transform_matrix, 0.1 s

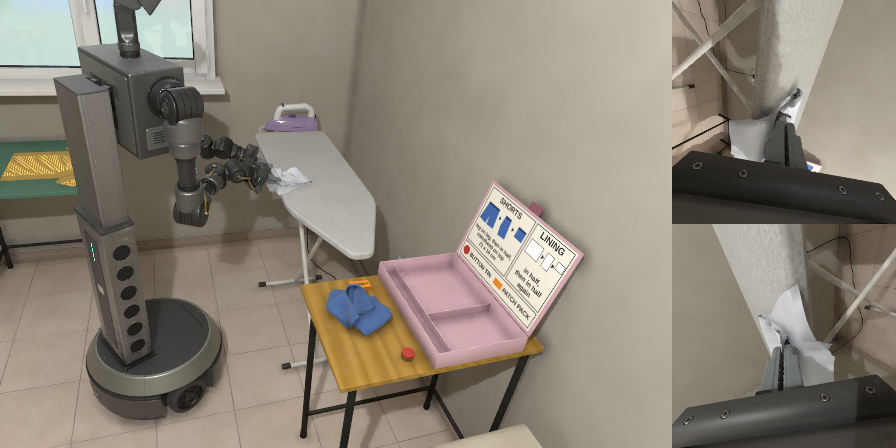R 535 -157 105, 90 -15 -41, -38 20 -90, 3. L 575 -55 119, 73 -55 -39, 35 -18 92, 2. Base. Camera -648 -1544 1049, 64 56 -53, 70 -71 9
right matrix: -0.214 -0.380 0.900 0.535 -0.969 0.201 -0.146 -0.157 -0.125 -0.903 -0.411 0.105; gripper: 0.003
left matrix: 0.580 0.355 0.733 0.575 0.812 -0.184 -0.553 -0.055 -0.061 0.917 -0.395 0.119; gripper: 0.002
base: 0.000 0.000 0.000

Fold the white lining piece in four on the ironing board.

right matrix: -0.202 -0.312 0.928 0.527 -0.974 0.164 -0.157 -0.150 -0.103 -0.936 -0.337 0.102; gripper: 0.006
left matrix: 0.574 0.285 0.768 0.568 0.817 -0.149 -0.556 -0.050 -0.044 0.947 -0.318 0.112; gripper: 0.000
